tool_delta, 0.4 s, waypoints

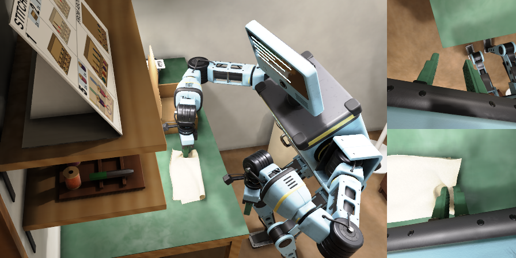R 25 1241 1180, 1 100 -6, -17 6 98, 10. L 238 1122 835, 0 100 1, 22 0 98, 45. Base. Camera 1255, 3 68 73, 100 -5 0

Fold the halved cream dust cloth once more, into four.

R500484484501499499499 L500500500 B500500500
